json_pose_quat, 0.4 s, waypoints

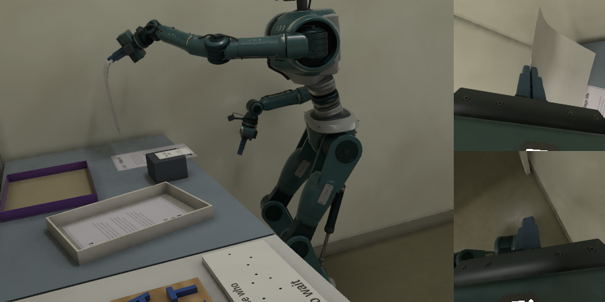R 274 -287 717, 38 0 -93, -3 -100 -1, 0. L 740 -110 1191, 86 -25 -44, -48 -12 -87, 2. Base. Camera 446 1899 1385, -5 -96 -29, -99 8 -9
{"right": {"position": [0.274, -0.287, 0.717], "rotation": [0.002, -0.981, 0.017, -0.193], "gripper": 0.000}, "left": {"position": [0.740, -0.110, 1.191], "rotation": [0.263, -0.589, 0.611, -0.459], "gripper": 0.002}, "base": [0.000, 0.000, 0.000]}

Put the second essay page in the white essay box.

{"right": {"position": [0.274, -0.286, 0.718]}, "left": {"position": [0.740, -0.108, 1.191], "rotation": [0.262, -0.590, 0.610, -0.459], "gripper": 0.000}, "base": [0.023, 0.053, 0.072]}
